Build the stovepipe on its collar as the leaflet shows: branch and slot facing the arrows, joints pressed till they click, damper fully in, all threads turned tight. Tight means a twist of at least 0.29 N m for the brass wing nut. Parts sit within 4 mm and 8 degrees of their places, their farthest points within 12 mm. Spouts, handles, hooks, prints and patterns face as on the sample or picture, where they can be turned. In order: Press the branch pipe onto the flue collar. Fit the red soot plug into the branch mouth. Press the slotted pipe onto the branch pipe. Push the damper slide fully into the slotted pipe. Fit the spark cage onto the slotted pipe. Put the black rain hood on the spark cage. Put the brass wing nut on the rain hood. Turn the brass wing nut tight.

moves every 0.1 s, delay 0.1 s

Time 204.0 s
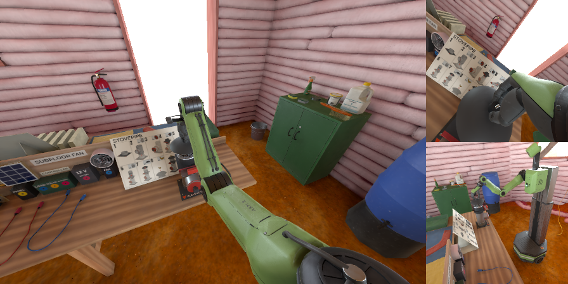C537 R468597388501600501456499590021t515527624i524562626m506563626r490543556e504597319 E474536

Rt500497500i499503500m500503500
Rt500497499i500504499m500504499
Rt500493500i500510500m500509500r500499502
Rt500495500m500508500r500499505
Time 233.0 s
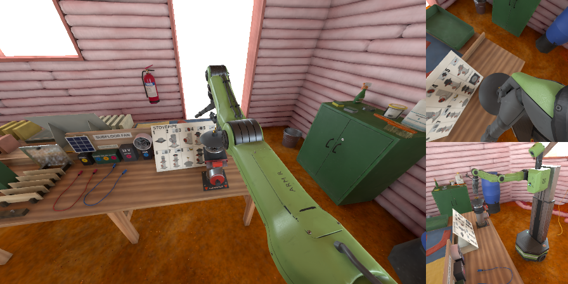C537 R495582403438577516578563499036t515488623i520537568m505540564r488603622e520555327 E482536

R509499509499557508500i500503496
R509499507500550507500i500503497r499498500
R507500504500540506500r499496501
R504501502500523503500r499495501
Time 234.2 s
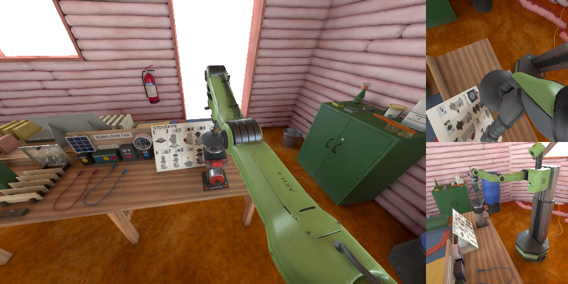C537 R499582408458572555551569449038t515487623i520542563m505540564r488601622e519554327 E482536

R492495490501445493500
R494494489501444493500
R496494489502444493500
R497496488503443493500
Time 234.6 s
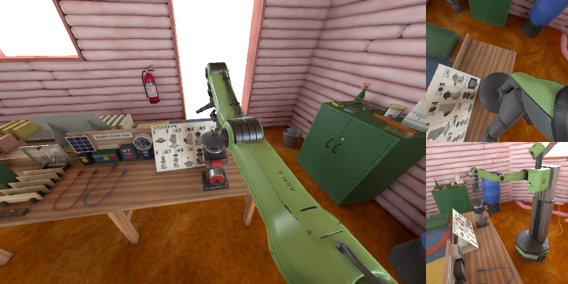C537 R495580403438577515578563501038t515487623i520542563m505540564r488603621e520553327 E482536

R499499488503443493500
R501501488502444492500
R504502489502444492500
R505503490503443492500
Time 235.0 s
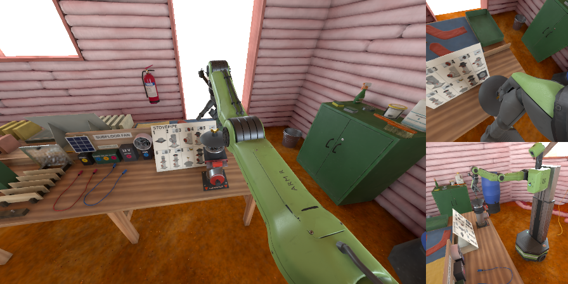C537 R495579395458584466551553568038t515487623i520542563m505540564r488603621e521552327 E482536

R506503492503444492500
R507503493503444492500
R509503494502444492500
R510506496502444491500
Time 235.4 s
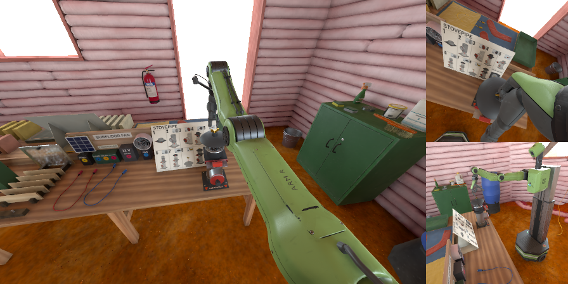C537 R500581391504588453489547588038t515487623i520542563m505540564r488603621e520552327 E482536

R507509498501460494500
R503511499
R497508501499512501500
R493503502498538505500
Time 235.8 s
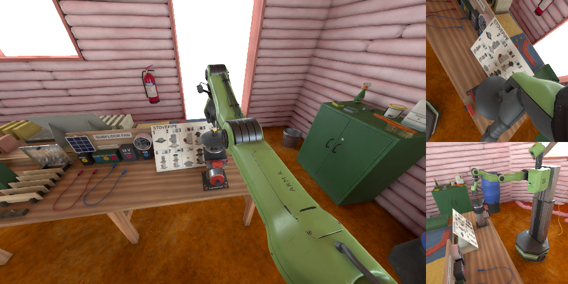C537 R504585391529587461456548576038t515487623i520542563m505540564r488603621e520555328 E482536

R491499504498552507500
R491498505498556508500
R492497507498556507500
R493498509497557507500
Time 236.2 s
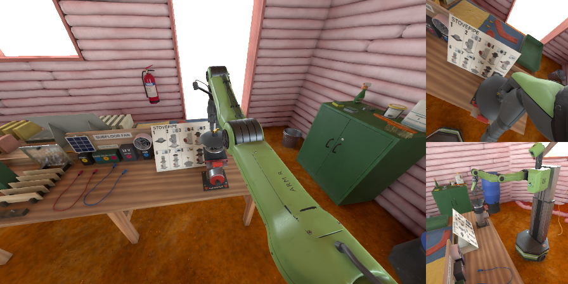C537 R498584393486587453514549586038t515488623i520542563m505540564r488604621e520555328 E482536

R495497510497557507500r499497501
R496497510497557507500r498496502
R498498510498556507500r497495502
R499498511498556507500
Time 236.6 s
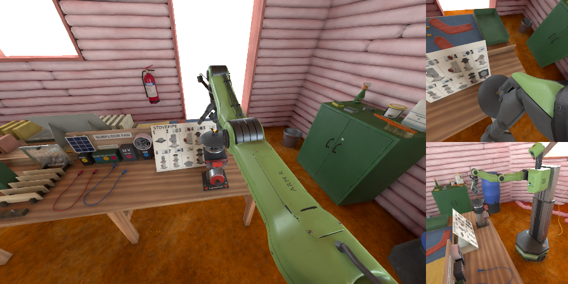C537 R495583398446582479567557548038t515488623i520542563m505540564r488603622e520554327 E482536

R502499511498557507500
R504498510499557507500r499499499
R506499509499557507500r500500498
R507498509499556508500r502502498
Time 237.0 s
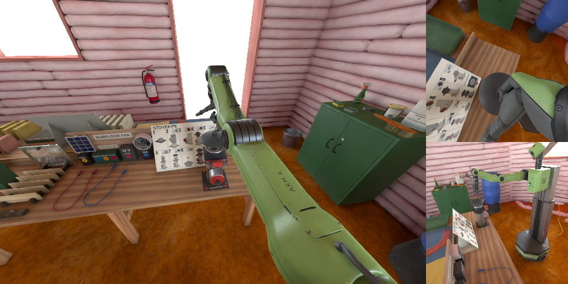C537 R495582404439576520577564493038t515488623i520542563m505540564r486601622e520555327 E482536

R508498507500550507500r503502499
R508499504500542506500
R506500502500527504500r502498502
Rr500496503
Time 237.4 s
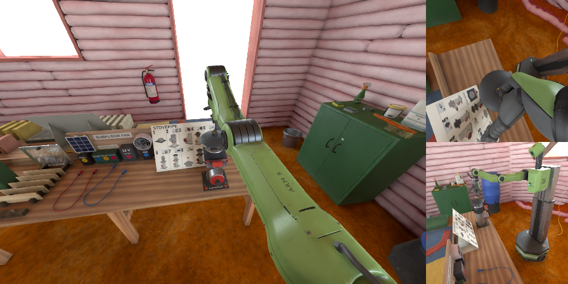C537 R500582408461571558547570446038t515488623i520542563m505540564r489605620e519555328 E482536

R500500501r498493504
R499500501500500500500r496491504
Rr496492502
Rr496494500
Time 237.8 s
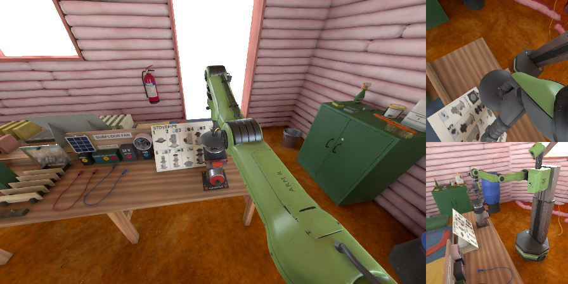C537 R500582409466571562540570442038t515488623i520542563m505540564r487600624e519554327 E482536

R498500499500494499500r498503497
R495499498500481497500r501507495
R492498496500466495500r504508496
R491496493500453494500r503503499
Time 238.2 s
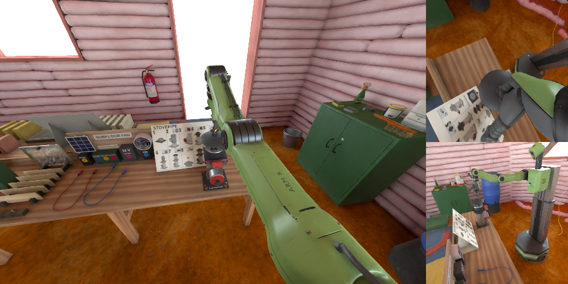C537 R499582408457572554552569450038t515488623i520542563m505540564r485603620e520554327 E482536

R491494491501446493500r502499502
R493493490502444493500r500498502
R495493489502443493500
R497496488502443493500
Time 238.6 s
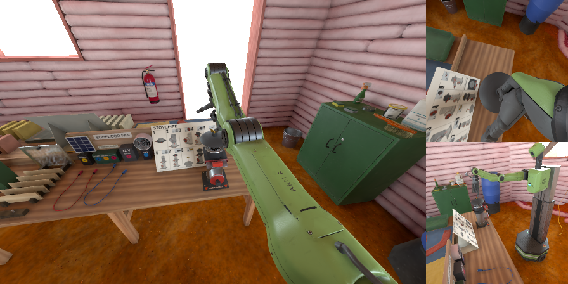C537 R495579403438577512578562505038t515488623i520542563m505540564r488603621e520553327 E482536

R499499488502443493500
R501501488503443493500
R503502489503444493500
R504503490503444492500
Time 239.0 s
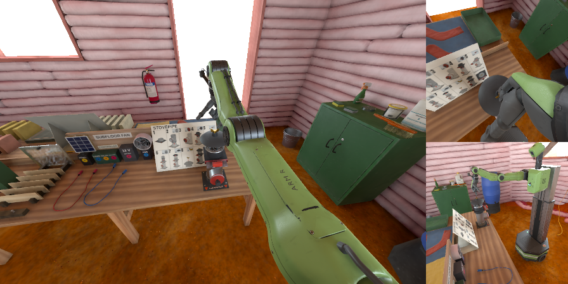C537 R495579396451583472559555559038t515488623i520542563m505540564r487603622e521552328 E482536

R506502491503443492500
R507502492503443492500
R508504494502444492500
R509506496502444491500
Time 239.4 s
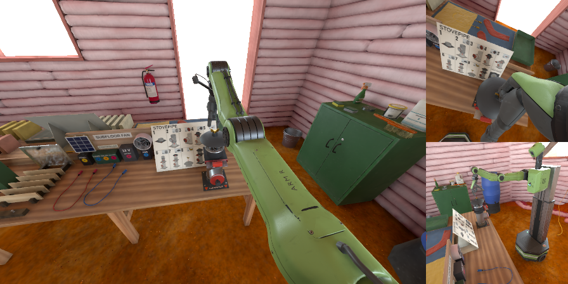C537 R500581392501588453493547588038t515488623i520542563m505540564r487603622e520552327 E482536

R508508497501454493500
R504511499500475496500
R499509500499503500500
R494505501498531504500
